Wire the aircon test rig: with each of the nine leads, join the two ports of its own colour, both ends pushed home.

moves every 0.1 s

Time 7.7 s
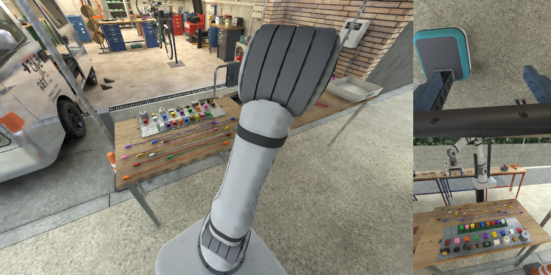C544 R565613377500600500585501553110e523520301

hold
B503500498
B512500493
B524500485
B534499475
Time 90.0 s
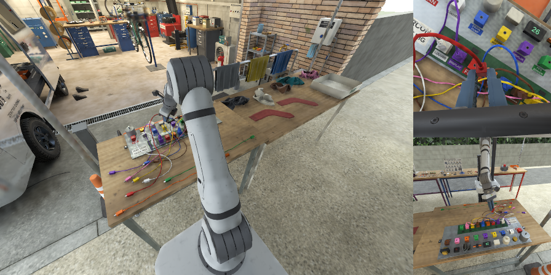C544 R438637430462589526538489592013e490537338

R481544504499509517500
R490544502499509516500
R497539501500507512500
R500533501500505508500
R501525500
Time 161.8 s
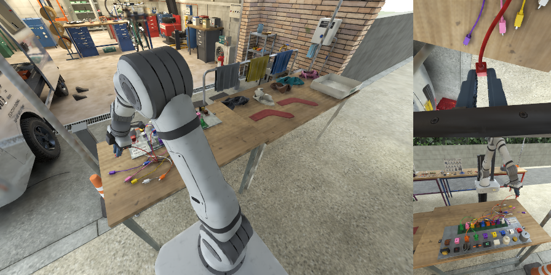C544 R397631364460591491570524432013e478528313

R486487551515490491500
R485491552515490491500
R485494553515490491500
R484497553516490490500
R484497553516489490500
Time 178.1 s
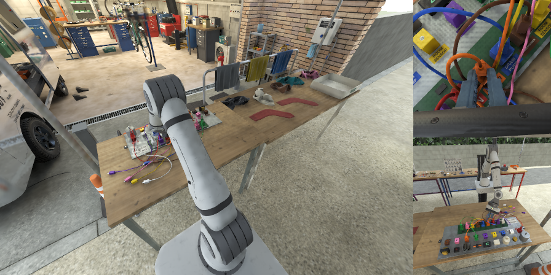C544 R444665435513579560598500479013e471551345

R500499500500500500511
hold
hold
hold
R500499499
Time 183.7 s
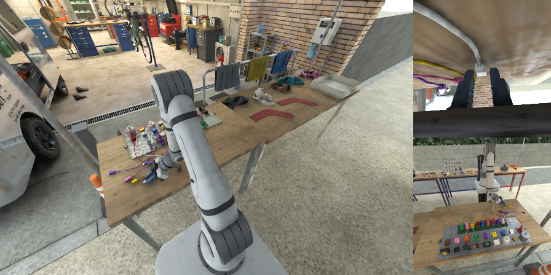C544 R420674352425561474533500406017e477548345

hold
hold
hold
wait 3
R500490500
R500479501501499499500
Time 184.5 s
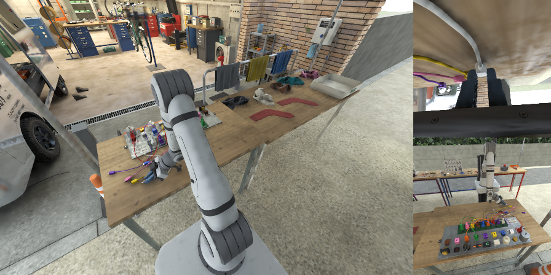C544 R420673352425561474533500406013e477547344

R500467503505496496500
R500461505510493494500
R499457509513491492500
R498455513514490491500
R495455519515490490500
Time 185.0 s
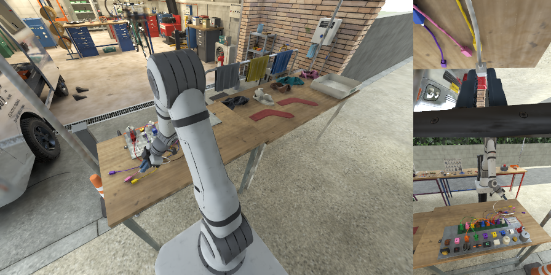C544 R420651356438575477547512413013e484532326

R492457524515490490500
R490461530515489490500
R489466536514489490500
R487472540514489491500
R485477543515490491500
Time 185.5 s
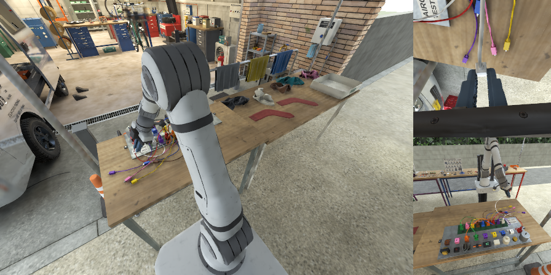C544 R415633373456589488565523428013e486527317

R484483546515490490500
R484487548515490490500
R483492550515489490500
R483494550515489491500
R483496550515490491500
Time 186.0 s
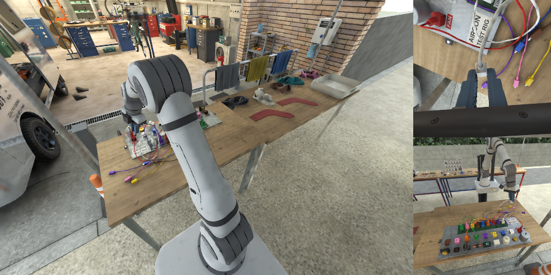C544 R407628398473596506581526448013e477534326

R483496550515490491500
R482496551515489490500
R482497551515489490500
R482499550516490490500
R483503549516490491500
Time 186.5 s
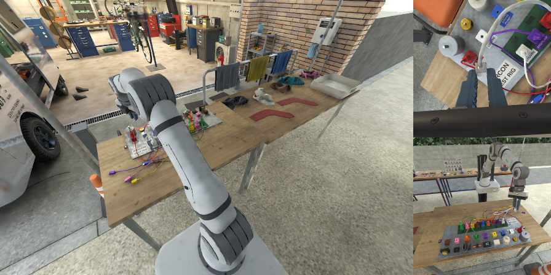C544 R398627424487595527593521470013e465548337

R484512547515489491500
R486523543515489490500
R491535531515489490500
R495543518516489491500
R500546507515489491500
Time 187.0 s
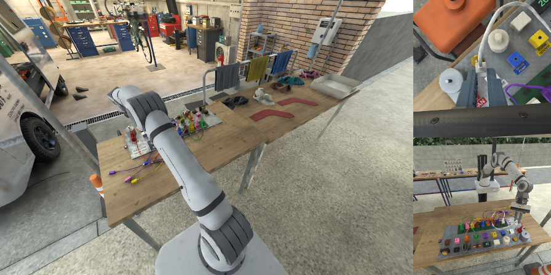C544 R394639440495588547599511490013e456563344

R503546500513490491500
R504541496510492493500
R504534495508494495500
R503526496
R501519496
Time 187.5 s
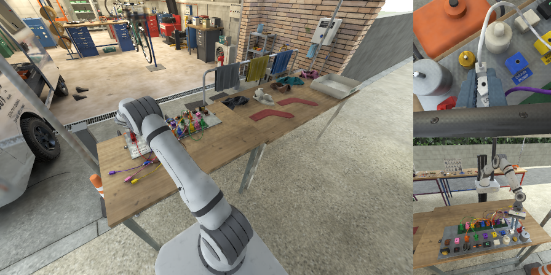C544 R395659440498579561600500503013e452567344

R501510498
hold
hold
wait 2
R500501495
R500503490
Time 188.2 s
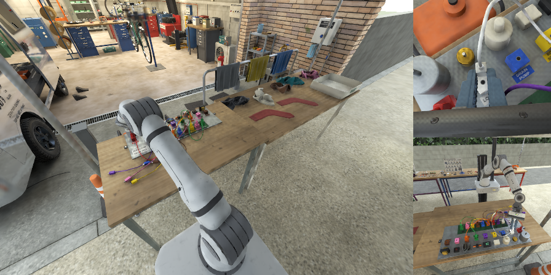C544 R395661439498579561600500503013e452567344

R500503490
R501502493
R501502498
R500503499
R500504500
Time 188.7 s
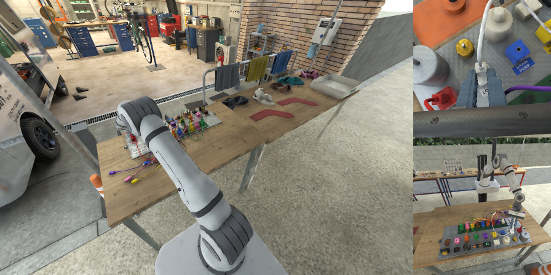C544 R395663436498579561600500503013e451566343

R500506500
R500510499
R500515499
R500520499
R500523499
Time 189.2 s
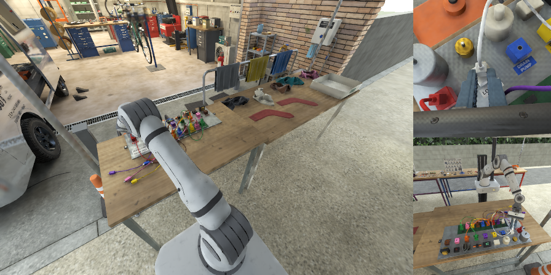C544 R395665437498578563600500503013e450568344

R500522499
hold
hold
R500518499
R500513499
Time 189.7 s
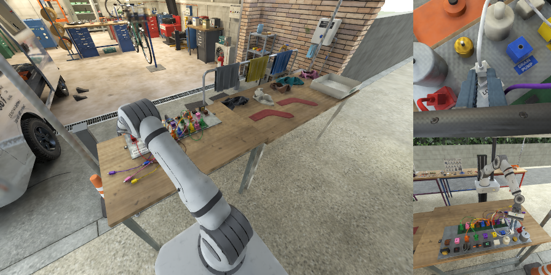C544 R394666437498577564600500503013e449569345

R500508499
R500503499
R500499499
R500498499
hold
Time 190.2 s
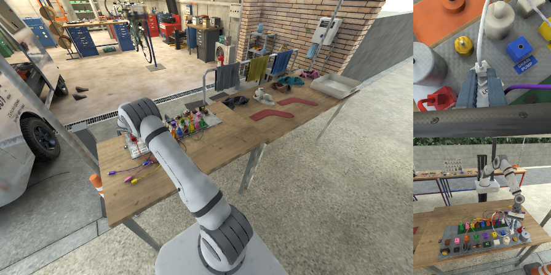C544 R395666436498579561600500503013e451568343

hold
R500498499500500500512
hold
hold
hold
hold
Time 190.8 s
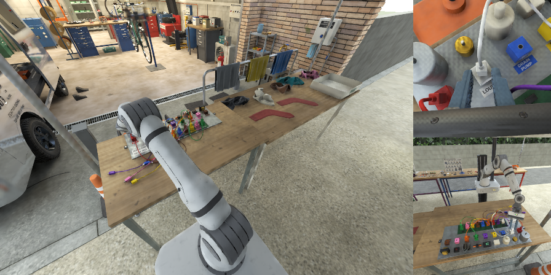C544 R395665436498579561600500503025e451568344

hold
R501496497
R501488492
R501477486
R501467482
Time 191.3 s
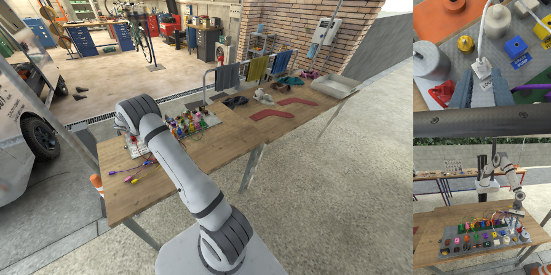C544 R395659432498579561600500503025e452563341

R501463481497502501500
R501462482491505504500
R501462485487507506500
R501462488484508507500
R501463486484509508500
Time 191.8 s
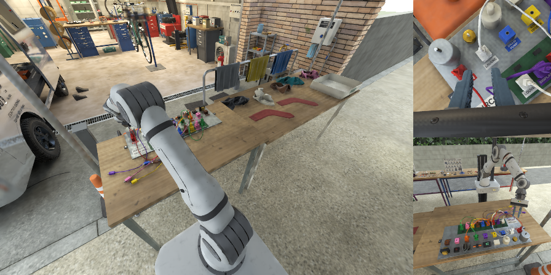C544 R396640424496589546599509492025e458552335

R503465482483509508500
R508470475483508508500
R512476469484508508500
R515484465484509508500
R517491462483509507500
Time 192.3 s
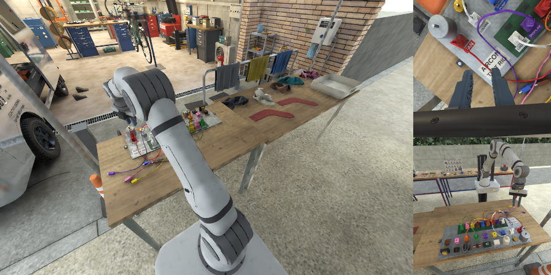C544 R400627409487597521595518474025e466543331

R518496461483509507500
R519500461484509508500
R519502460484509508500
R519504461483508507500
R518507462483508507500
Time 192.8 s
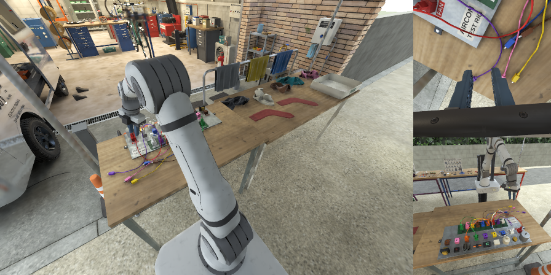C544 R409628389475597495587520455025e476534325

R516511462483508508500
R515514463484509508500
R513518465484509507500
R511523468483508507500
R508527470483508508500
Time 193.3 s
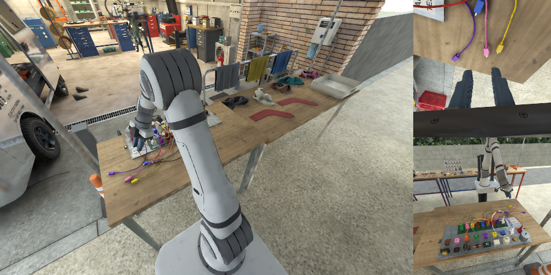C544 R415637371459587474576516437025e482531323

R506530474484508508500
R503532477484508507500
R500534482484508507500
R498536485483509507500
R497535488484508507500
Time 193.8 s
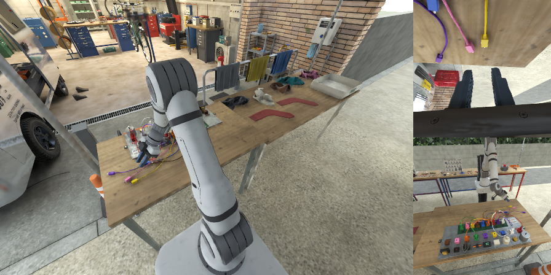C544 R416654361443571458563506423025e480538333

R496532491486507507500
R496526494490505505500
R497521496494503503500
R498514498
hold
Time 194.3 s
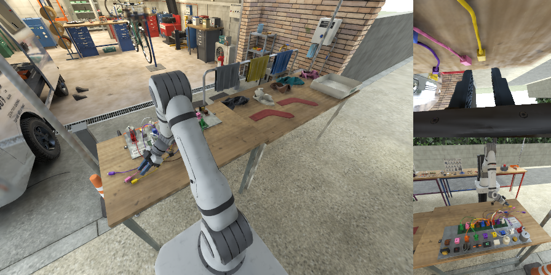C544 R414665359436561454558500419025e476548344

hold
hold
hold
R495504496
R489508492500501500500
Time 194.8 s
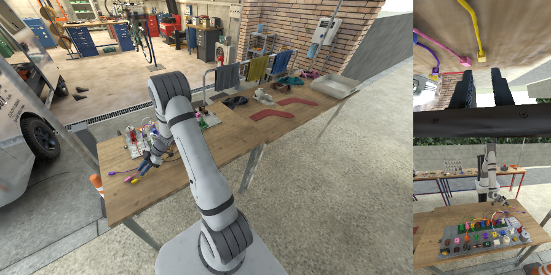C544 R413666358436561454558500419025e475549344

R484512488
R484514487
R486514489
R489512492
R492510495
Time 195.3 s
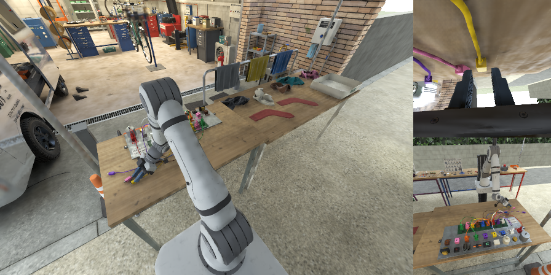C544 R406672353436561454558500418025e468553344

R495507496
R498504498
hold
hold
R500500500500501500476
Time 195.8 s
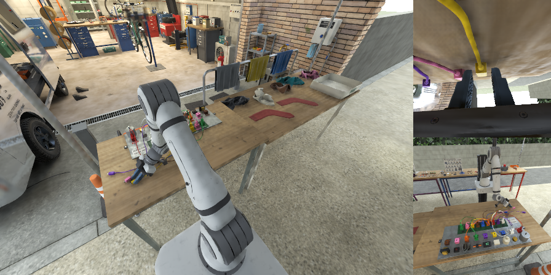C544 R405674352436561454558500418025e467554345

hold
hold
hold
hold
hold
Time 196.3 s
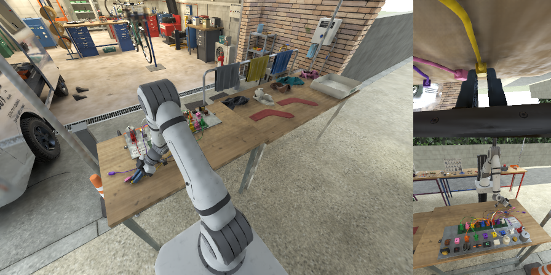C544 R405674352435561455557500418013e467554345

hold
hold
hold
R500490500
R501480500501499500500
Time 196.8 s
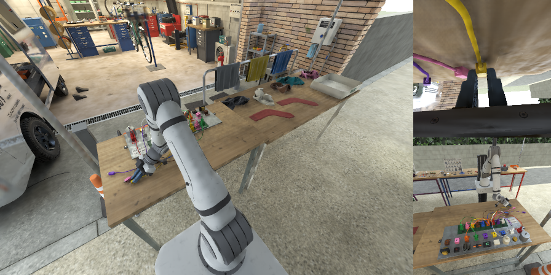C544 R405672352435561455557500418013e467553344

R501468502505497498500
R502462504510495495500
R502455509513493493500
R503451514515492493500
R504450523516492493500
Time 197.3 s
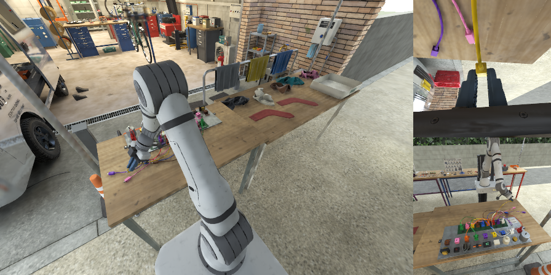C544 R406653356445574461565508424013e474538331

R505453529516491493500
R505458537516491492500
R506464544516491492500
R507471551516492492500
R508478555516492492500
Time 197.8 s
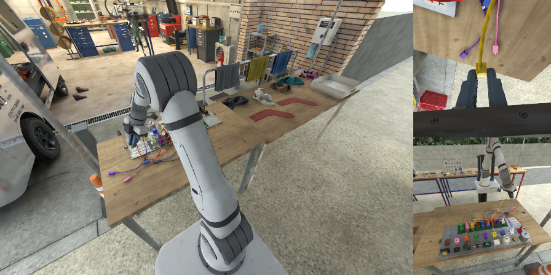C544 R410632378463590479578518440013e480532324

R507485558516492492500
R507491559516491492500
R507494560517491492500
R508496560517491492500
R508497560517492493500
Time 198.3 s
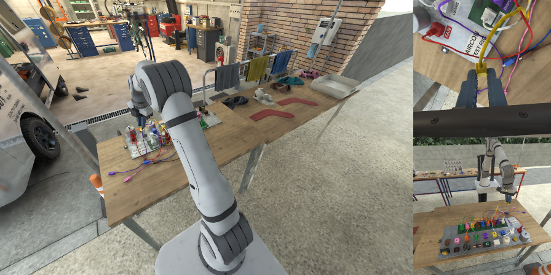C544 R414627408478598501589520459013e476539333

R508497561516491493500
R507497561516491492500
R507497561517491492500
R507499561517492492500
R507502560517492493500
